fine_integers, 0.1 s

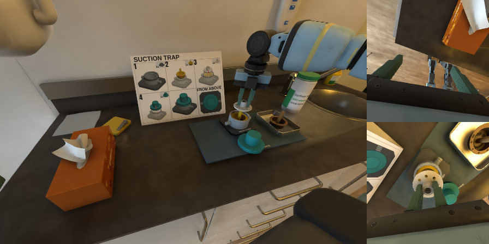R 547 -447 1028, 0 0 -100, -70 -72 0, 23. L 418 253 1102, 0 0 -100, 0 -100 0, 110. Base. Camera 199 -34 1308, 72 -31 -62, -40 -92 0
54675,-44681,102799,-29079,11809,-35,2279,41822,25296,110159,31414,6,-2,11000,0,0,0

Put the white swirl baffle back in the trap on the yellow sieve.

54676,-44663,102605,-29069,11811,-46,1377,41816,25282,110169,31415,3,0,11000,2,9,0
